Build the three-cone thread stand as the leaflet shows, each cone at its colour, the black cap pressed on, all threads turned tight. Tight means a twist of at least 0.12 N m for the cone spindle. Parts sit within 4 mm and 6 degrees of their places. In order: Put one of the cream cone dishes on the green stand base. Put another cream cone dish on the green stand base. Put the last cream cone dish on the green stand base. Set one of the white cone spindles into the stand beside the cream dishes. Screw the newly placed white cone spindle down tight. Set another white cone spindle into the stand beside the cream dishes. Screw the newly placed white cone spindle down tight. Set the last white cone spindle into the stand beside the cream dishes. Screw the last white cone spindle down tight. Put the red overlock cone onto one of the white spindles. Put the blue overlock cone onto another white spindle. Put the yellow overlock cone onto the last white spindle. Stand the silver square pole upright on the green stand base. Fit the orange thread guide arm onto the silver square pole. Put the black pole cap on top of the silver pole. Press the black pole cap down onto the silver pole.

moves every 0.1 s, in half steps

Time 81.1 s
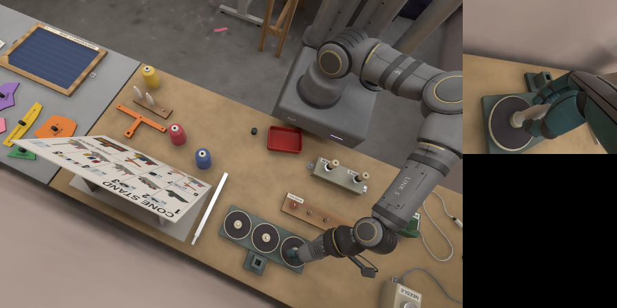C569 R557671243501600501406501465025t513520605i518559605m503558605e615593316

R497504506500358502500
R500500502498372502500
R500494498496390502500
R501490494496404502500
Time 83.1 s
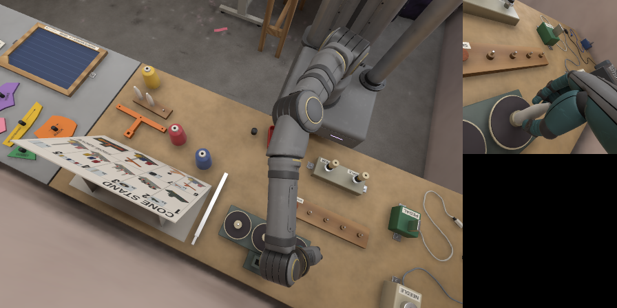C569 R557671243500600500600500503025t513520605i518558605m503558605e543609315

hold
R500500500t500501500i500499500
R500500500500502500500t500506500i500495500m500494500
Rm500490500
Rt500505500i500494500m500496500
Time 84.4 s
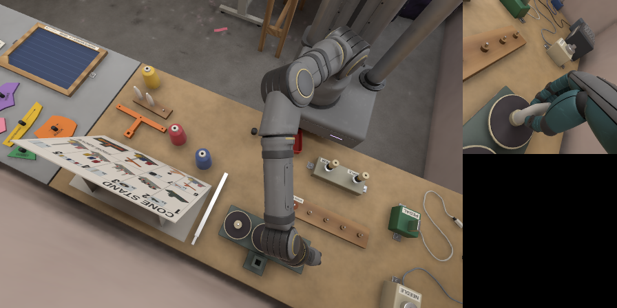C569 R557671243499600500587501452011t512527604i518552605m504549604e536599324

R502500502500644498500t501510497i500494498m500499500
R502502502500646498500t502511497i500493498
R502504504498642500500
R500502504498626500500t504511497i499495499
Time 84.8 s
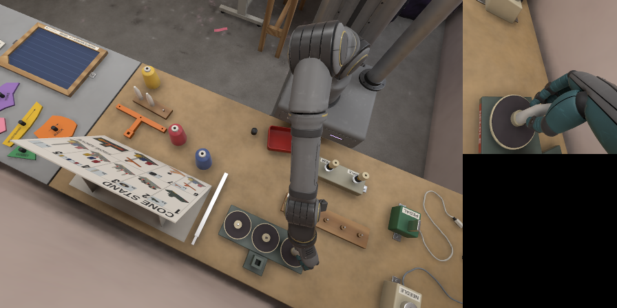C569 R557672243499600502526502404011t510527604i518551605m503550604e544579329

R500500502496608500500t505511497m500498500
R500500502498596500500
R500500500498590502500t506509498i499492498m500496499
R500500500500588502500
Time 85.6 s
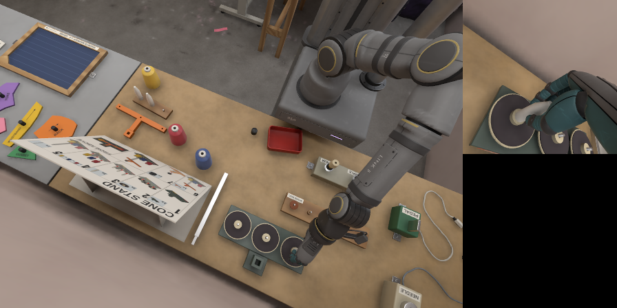C569 R557672244502600501435502424010t512528604i518553606m503549605e598575319

R502496496500560504500
R502496496500534504500
hold
Rt507510497i499492497
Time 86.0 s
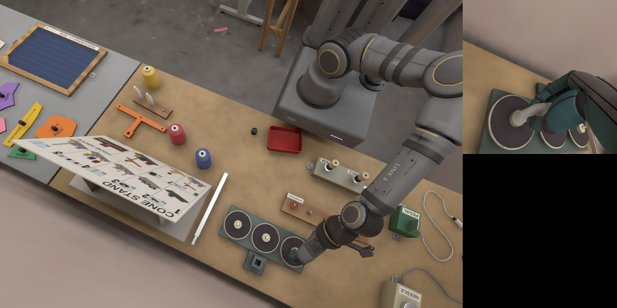C569 R557672243501600500417501444010t510528604i518552606m503549605e609583318

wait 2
R500498500t504505499i500496499m500499499
Rt500501500i500500501m500499500
Rt500499500i500501500m500501500
Rt500498500i500502500m500502500
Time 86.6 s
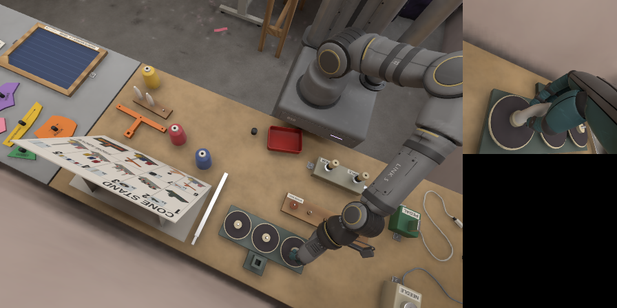C569 R557671243500600500417500444012t509527604i518553606m503550605e610583318

R500498500500496500500t501498500i500502500m500502500
R500498500500492500500t501497500i500503500m500503500
R500500500500488500500t502495500i500505500m500507500
R500500502500486500500i499504499m501508499
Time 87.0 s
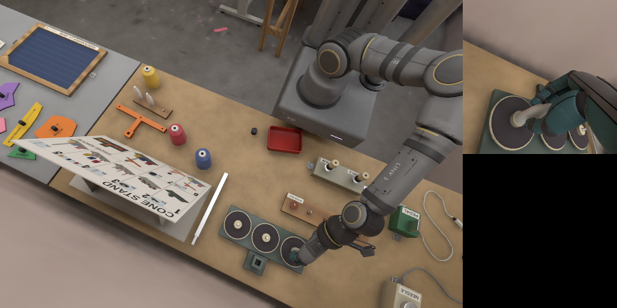C569 R557671243500600500419500441019t510523604i518556606m503554605e609582319

R498500502500488500500t502497500m501505500
Rm500501500
hold
Rt501500500m500499500
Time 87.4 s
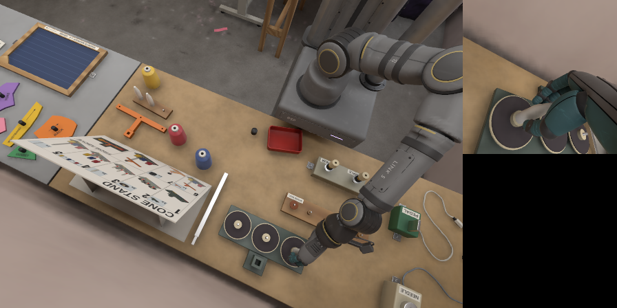C569 R557671243500600500423500437025t512521604i517559605m503558605e608581319

hold
hold
hold
hold
R498502502
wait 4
Rt500505500i500495500m500495500
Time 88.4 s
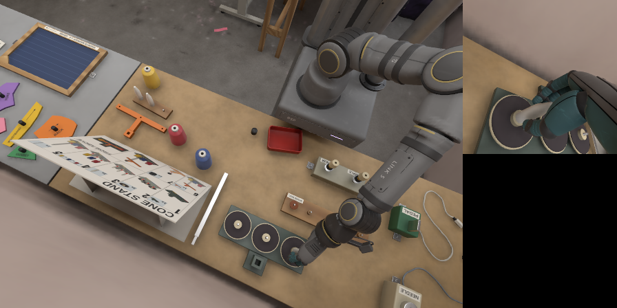C569 R557672243500600500423500437025t512521604i517559605m504558605e608581319

hold
Ri500495500m500495500
Rt500504500i500495500m500495500
Rt500504500i500499500m500495500
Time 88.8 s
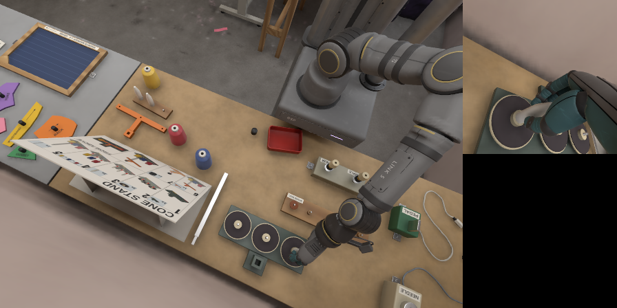C569 R557672243500600500423500437015t513526604i517554606m504553605e608581319

Rt500504500m500495500
Rt500505499i500495499m500498499
R500500502500502500500t502515494i500487496m500495497
R500502502500512500500t502521491i499483494m500493496
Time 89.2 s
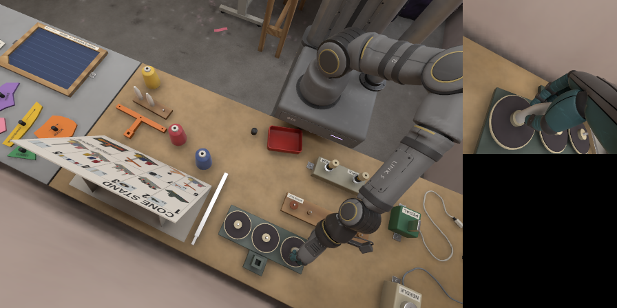C569 R557672243500600500422500437011t513528604i518552606m503551605e608581319

R498502502500524500500i499485494
R498502500500530500500t502521491i499483493m501492496
R498502502500534500500t503519492i500484494m501492497
R498502502500538500500t504522490i499483493m501491496
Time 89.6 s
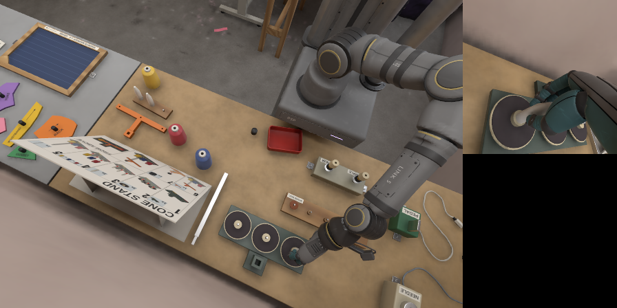C569 R557672243500600500413500450010t512529604i519551605m504551605e612585318

R498500502500544500500t505525489i498482493m500490496
R498500502500548500500t505528487i497480491m500489495
R498500502500548500500t506528487
R498500502500544500500t508528486
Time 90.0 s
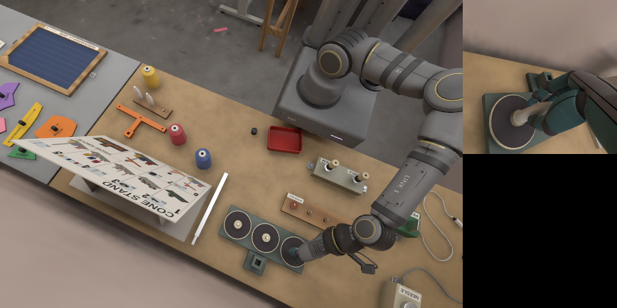C569 R557672243500600500403500474006t510530604i523548605m503549604e615592316

R498500500500536500500
R498500498500524500500
hold
Rt510526487i493482491
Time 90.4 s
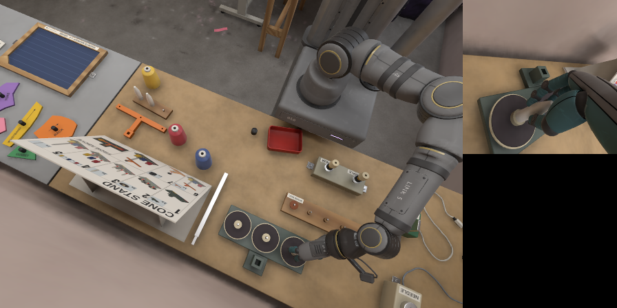C569 R557672243500600500401500487005t509531603i524548605m503549604e616596315

hold
hold
Rt512527487
R498500502500510500500
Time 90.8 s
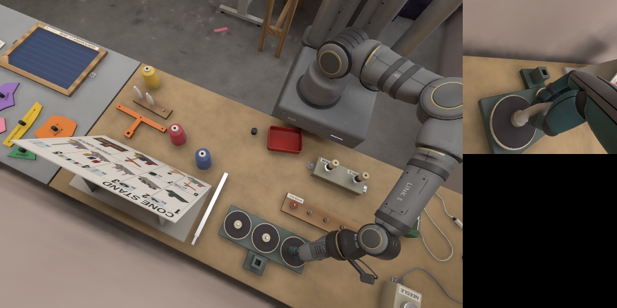C569 R557672243500600500401500487008t509530603i517552605m502549605e616596315

R498500502500524500500
R498500502500530500500
hold
hold
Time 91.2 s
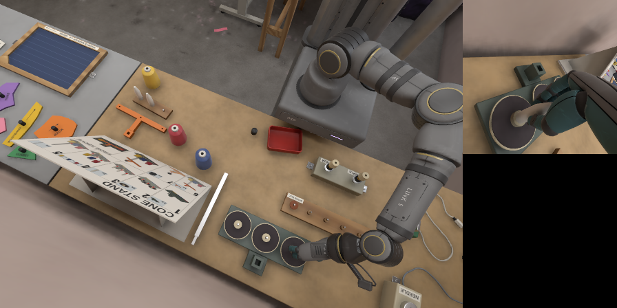C569 R557672243499600500400499499009t509529604i516552605m502549605e615599313

Rt512528486i501479491
hold
hold
R498500500500518498500t512528486i499478490m501492496
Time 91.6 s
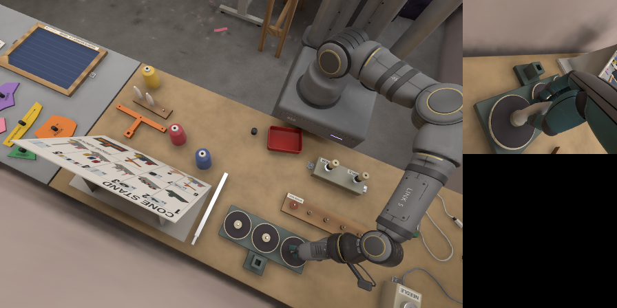C569 R557672243499600500400499501008t510529604i518552605m503548604e615599313

R498500500500530498500
R498500500500530500500
hold
hold
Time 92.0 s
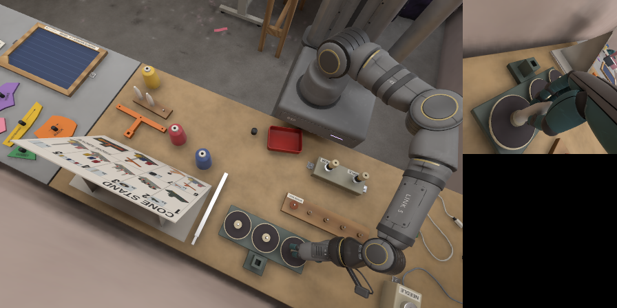C569 R557672243499600500401499515008t509529604i518552605m503549604e613602311

hold
hold
R498500500500516498500t514528485i498477489
R498500500500530498500
R498500500500528500500
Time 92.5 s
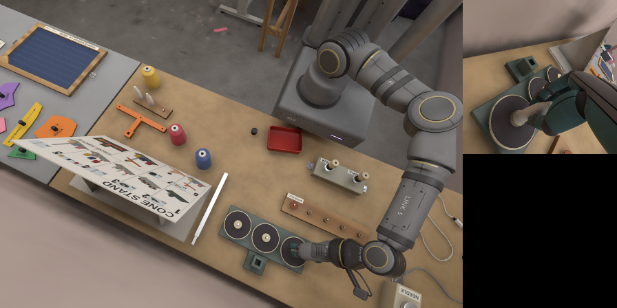C569 R557672243500600500402500521008t510530603i519551605m503549604e611603310

R498500500500518500500
hold
hold
Rt515528485i497477488
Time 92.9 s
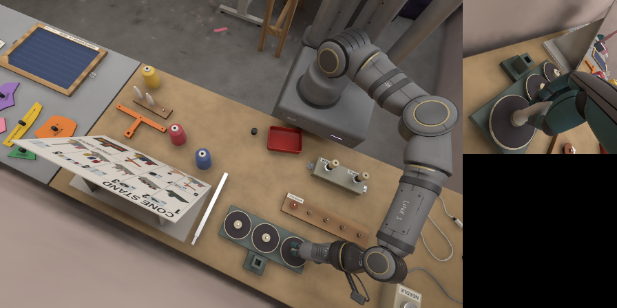C569 R557672243500600500404500528007t510530603i520551605m503549604e610604309

hold
R498500500500508500500
R498500500500520500500t516528485i498478489
R498500500500524500500
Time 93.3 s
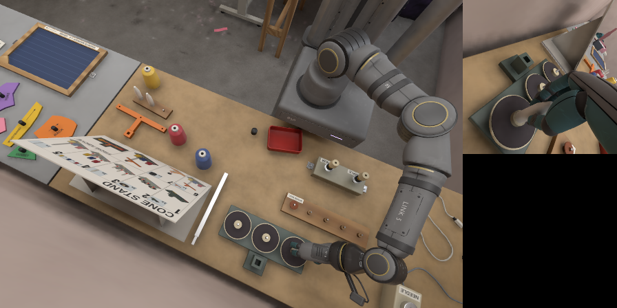C569 R557672243499600500405499532008t510530603i518551605m502549604e609605309

hold
hold
hold
hold
